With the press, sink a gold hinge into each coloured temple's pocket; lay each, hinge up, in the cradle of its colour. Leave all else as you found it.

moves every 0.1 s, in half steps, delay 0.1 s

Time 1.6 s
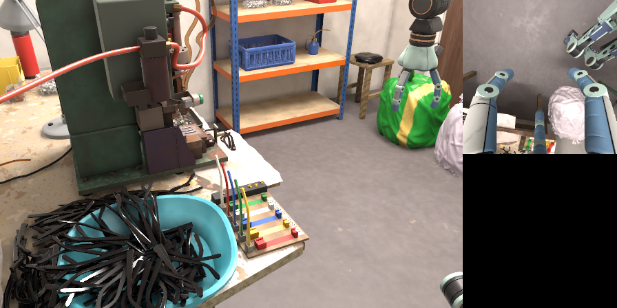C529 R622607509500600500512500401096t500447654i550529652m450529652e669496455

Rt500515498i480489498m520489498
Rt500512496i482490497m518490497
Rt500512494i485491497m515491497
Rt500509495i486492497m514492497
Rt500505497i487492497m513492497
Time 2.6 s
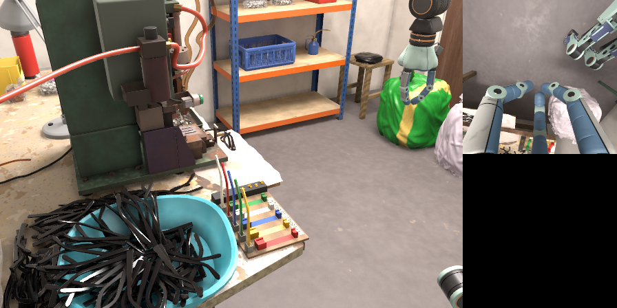C529 R622607509500600500512500401011t500479646i509505647m491505647e668496455

B504491503
B505488504
B506486505
B507484505
B509482506
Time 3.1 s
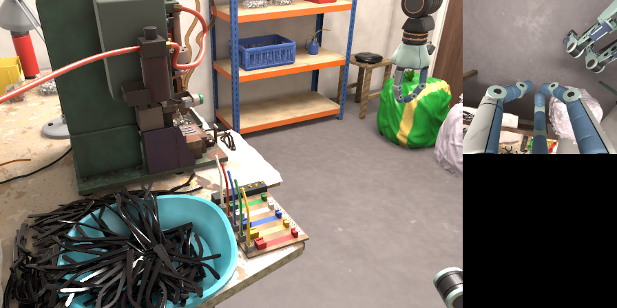C529 R618607513500600500513500401011t500479646i509505647m491505647e665496460

B510479506
B511477507
B511474508
B512473509
B513472509
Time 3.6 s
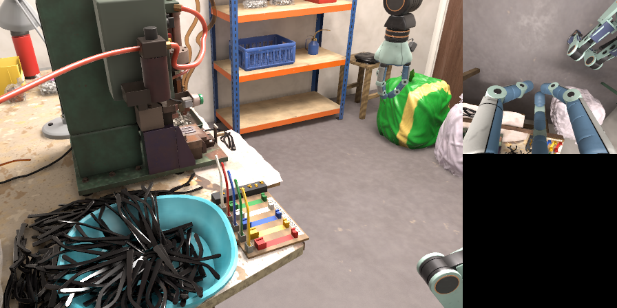C529 R609607522500600500516500401011t500479646i509505647m491505647e658496470

B515470510
B515467511
B515466511
B516465511
B517464511
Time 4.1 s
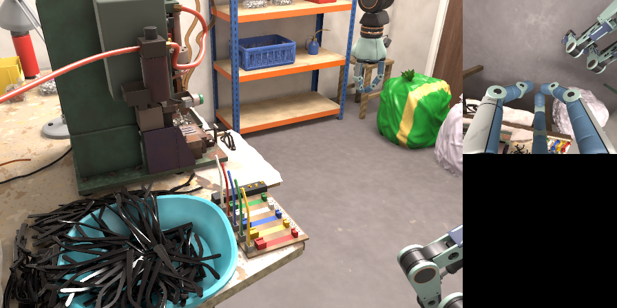C529 R596607534500600500520500402011t500479646i509505647m491505647e646496484

B518463512
B518462512
B518461512
B518461512
B519460513
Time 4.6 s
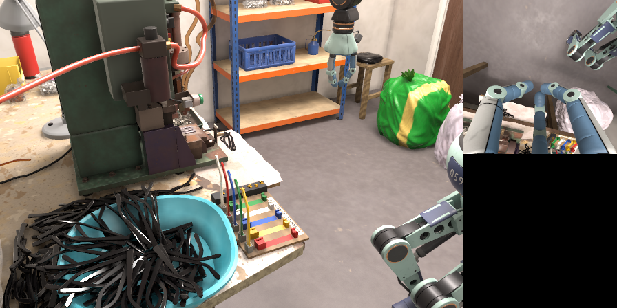C529 R579607548500600500524500403011t500479646i509505647m491505647e632496501

B519460513
B519460513
B519460513
B518461513
B518462512
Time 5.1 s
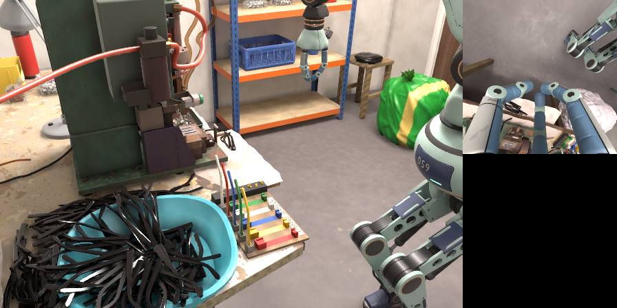C529 R560607563500600500529500404011t500479646i509505647m491505647e616496517

B517462512
B517462512
B517464512
B517465511
B516466511
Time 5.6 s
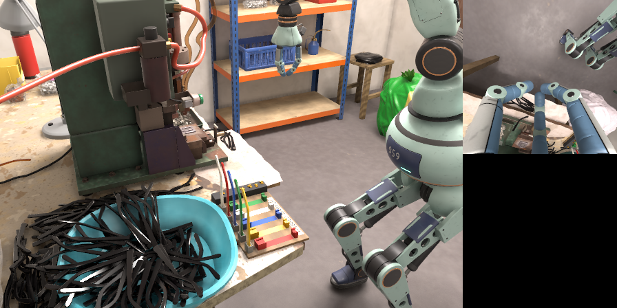C529 R542608576500600499533499406011t500479646i509505647m491505647e600496533

B515468510
B514469510
B514470509
B513472509
B512475508
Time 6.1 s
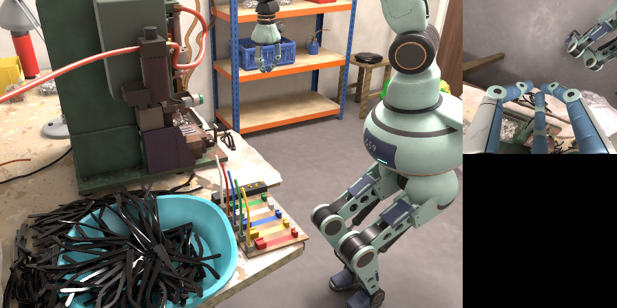C529 R527607585500600500537500407011t500479646i509505647m491505647e585496545

B511477508
B510478507
B509480506
B508483505
B506486505
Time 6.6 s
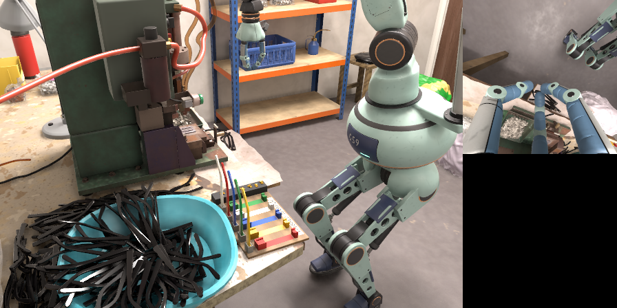C529 R515607592500600500539500408011t500479646i509505647m491505647e575496554

B505488504
B504490503
B504493502
B502496501
hold
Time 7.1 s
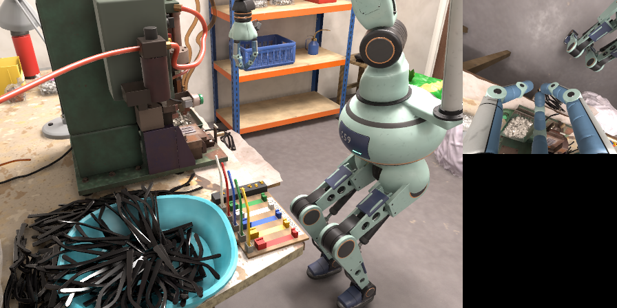C529 R509608596500600500541499409011t500479646i509505647m491505647e570496558

hold
hold
hold
hold
hold
R500504500
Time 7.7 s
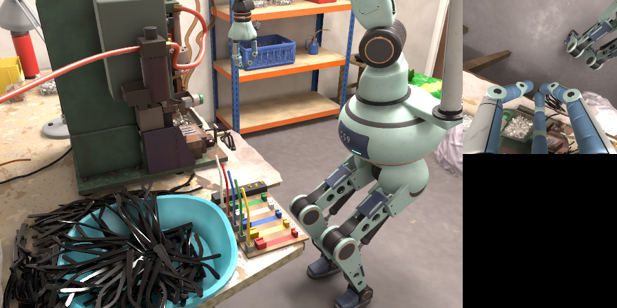C529 R509607596500600500541500409011t500479646i509505647m491505647e570496558

R500514500e498514500
R500528500e498530498
R500542500e495542495
R500552500e491546496
R498552500e491546496
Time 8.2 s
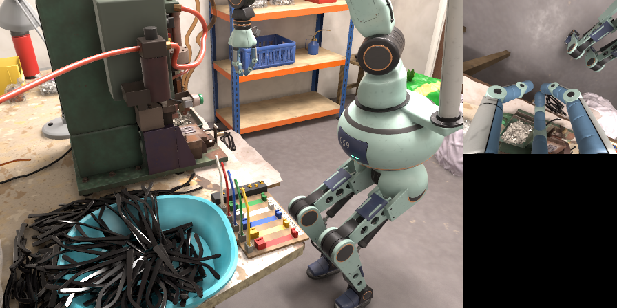C529 R509615596500600500541500409011t500479646i509505647m491505647e569501557

R498544500e495544493
R500542500e496544491
R500540500e496544491
R500540500e496542491
R500538500e496542491
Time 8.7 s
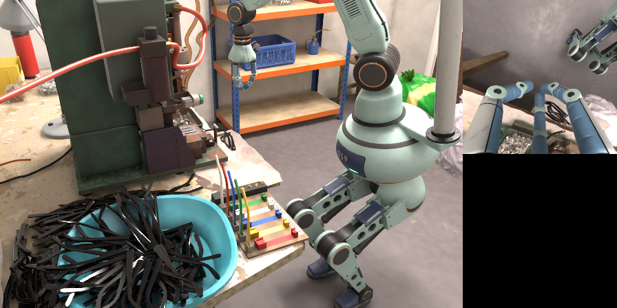C529 R509627596500600500541500409011t500479646i509505647m491505647e567513556

R502534500e498540489
R502524500e503536486
hold
hold
hold
